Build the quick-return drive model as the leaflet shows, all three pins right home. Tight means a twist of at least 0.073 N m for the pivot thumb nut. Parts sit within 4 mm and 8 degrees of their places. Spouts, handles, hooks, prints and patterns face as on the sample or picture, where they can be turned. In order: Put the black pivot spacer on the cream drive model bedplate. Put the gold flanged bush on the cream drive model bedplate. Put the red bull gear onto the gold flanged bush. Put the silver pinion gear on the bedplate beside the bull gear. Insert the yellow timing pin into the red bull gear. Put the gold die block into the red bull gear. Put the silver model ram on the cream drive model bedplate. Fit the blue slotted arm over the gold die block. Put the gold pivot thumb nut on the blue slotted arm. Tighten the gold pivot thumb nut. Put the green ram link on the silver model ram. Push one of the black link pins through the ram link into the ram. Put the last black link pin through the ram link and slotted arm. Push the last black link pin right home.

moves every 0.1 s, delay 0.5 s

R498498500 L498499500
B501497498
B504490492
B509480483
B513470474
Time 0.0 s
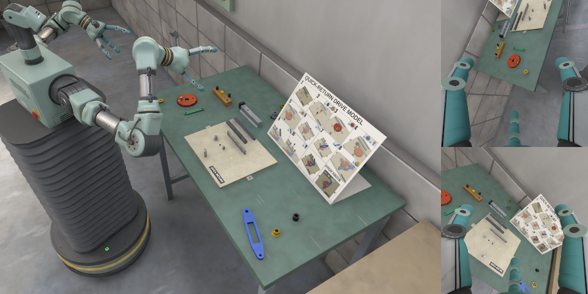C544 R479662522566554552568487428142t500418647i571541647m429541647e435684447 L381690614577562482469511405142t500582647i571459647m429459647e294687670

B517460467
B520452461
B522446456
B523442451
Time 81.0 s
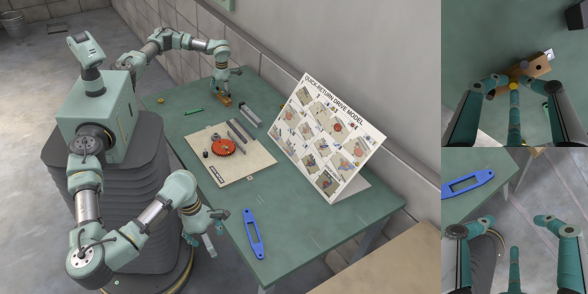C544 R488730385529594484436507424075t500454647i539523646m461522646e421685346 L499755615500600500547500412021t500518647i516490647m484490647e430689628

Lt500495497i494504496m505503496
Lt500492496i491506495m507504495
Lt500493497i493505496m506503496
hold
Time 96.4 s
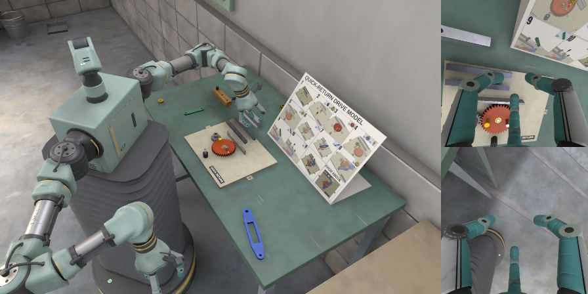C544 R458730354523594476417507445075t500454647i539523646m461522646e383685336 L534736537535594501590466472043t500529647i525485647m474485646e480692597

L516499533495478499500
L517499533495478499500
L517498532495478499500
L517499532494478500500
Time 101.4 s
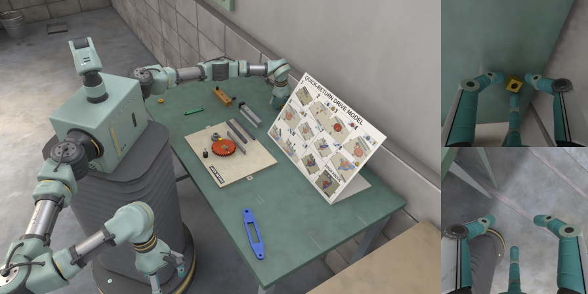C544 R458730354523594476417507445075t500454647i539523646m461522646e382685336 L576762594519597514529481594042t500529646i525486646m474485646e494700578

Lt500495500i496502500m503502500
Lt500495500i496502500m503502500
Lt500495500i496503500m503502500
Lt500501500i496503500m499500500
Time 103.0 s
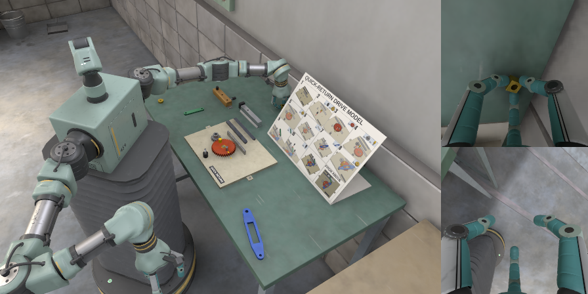C544 R458730354523594476417507445075t500454647i539523646m461522646e382685336 L576762594519597514529481594022t500518646i516491646m481489646e494700578

L475466474499499501500t500492497i492505496m510508495e483485523
L464483463e479493527
L459492456498500502500e480499523
L455498451e482504519
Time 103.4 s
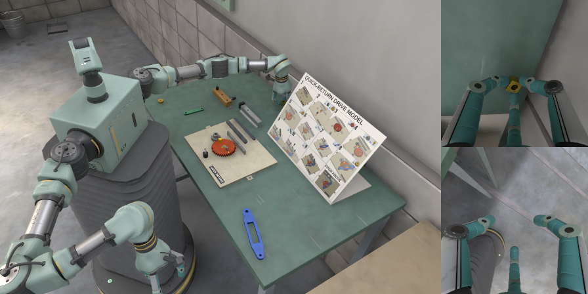C544 R458730355523594476417507445075t500454647i539523646m461522646e382685336 L576754594519597514529481594022t500518646i515491646m481489646e494696580

L454499450498500502500e486503514
L454499450498500502500
L454499450498500502500
L455499450498500502500
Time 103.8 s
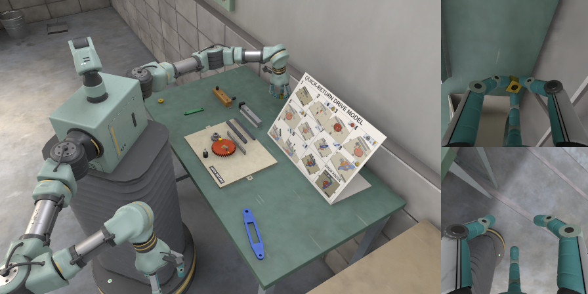C544 R458730354523594476417507445075t500454647i539523646m461522646e382685336 L571741588519597514528481594022t500518646i515491646m481489646e488690589

L455499450498500502500
L455499450498500503500
L455499450498500503500
L456499449498500502500
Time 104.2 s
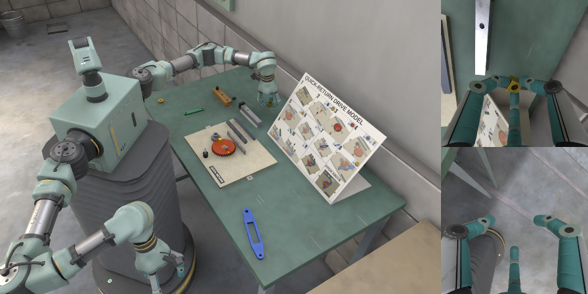C544 R458730354523594476417507445075t500454647i539523646m461522646e383685336 L553740569517598513529483594022t500518646i515491646m481489646e482691596

L456499450498500502500
L455499450498500502500
L455498451498500502500
L455499452498500502500e523505472
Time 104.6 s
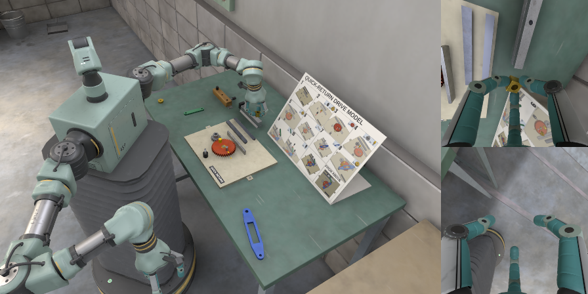C544 R458730354523594476417507445075t500454647i539523646m461522646e383685336 L537740551515598511529485595022t500518646i515491646m481489646e481691596

L458500454e524503470
L465505463499500502500e520506473
L475510473499500502500e514511479
L485516485e507514486
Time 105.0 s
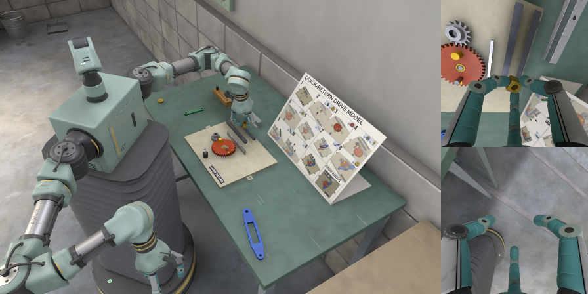C544 R458730354523594476417507445075t500454647i539523646m461522646e383685336 L521740533513599509529487595022t500518646i515491646m481489646e486694591

L492519493499500501500e502513493
L496513498t499492496i493505497m510508495e499511499
L498506500e499506501
hold
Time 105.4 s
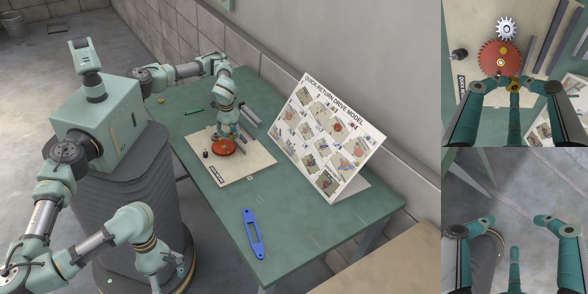C544 R458730354523594476417507445075t500454647i539523646m461522646e383685336 L507741517511599508529489595022t500518646i515491646m481489646e493695581

hold
hold
hold
hold
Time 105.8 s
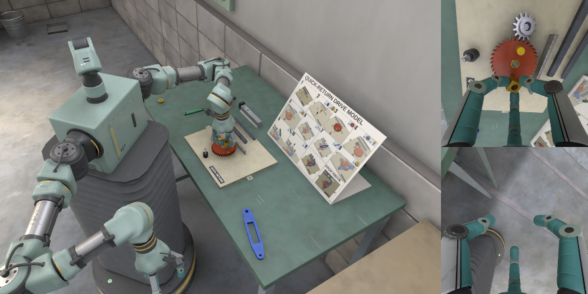C544 R458730354523594476417507445075t500454647i539523646m461522646e383685336 L503747513510599507529490595022t500518646i515491646m481489646e495700578

hold
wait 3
L500499501t499492496i494504497m511508494
hold
hold
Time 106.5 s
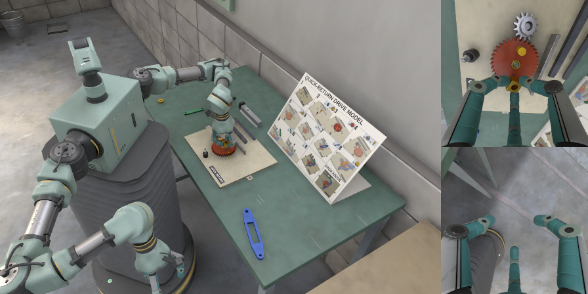C544 R458730354523594476417507445075t500454647i539523646m461522646e383685336 L503748513510599507529491595022t500518646i515491646m481489646e495700578

L500499501
hold
hold
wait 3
L499502500502501496500e504494495
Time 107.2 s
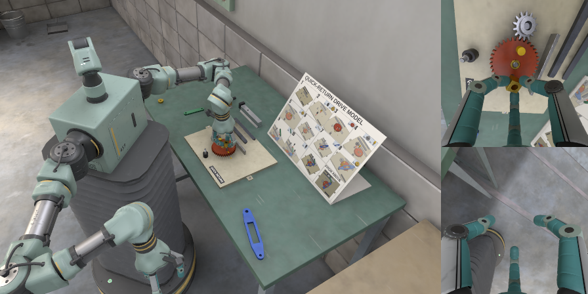C544 R458730354523594476417507445075t500454647i539523646m461522646e383685336 L503748513510599507529490595022t500518646i515491646m481489646e495700578

L500505498504502493500
L500507498504502493500e507492491
L499509499e504495494
L499512500e501498499
L499514501
L499510501
hold
